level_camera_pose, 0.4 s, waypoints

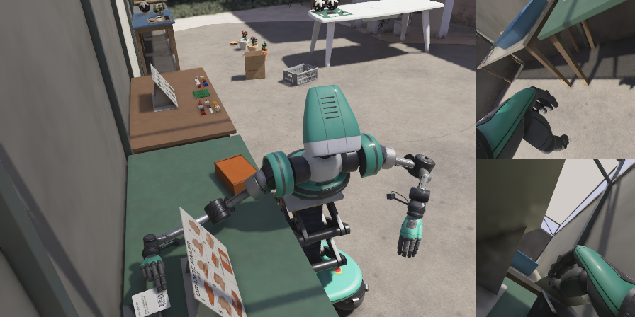R -344 1000 821, 27 48 -84, 14 -88 -46, 0, tips 15 41 124, 23 53 125, 6 53 125, -10 42 57, -22 42 51. L 572 1131 1064, 4 100 2, 52 -4 85, 58, tips 15 -10 124, 21 -83 125, 4 -84 125, -12 -84 121, -27 -86 110. Base. Camera 1122, -4 53 85, 100 8 0
R414750455527548416514412454000t500500500i500500500m500500500r500500500l500500500 L643783516504600502552496585058t500500500i500500500m500500500r500500500l500500500 B500500500

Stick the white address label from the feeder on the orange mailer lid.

R415736463527547416514412455000t501506498i500497499m499497498r500502499l501499500 L643783516504600502552496585059m500499500r500501500
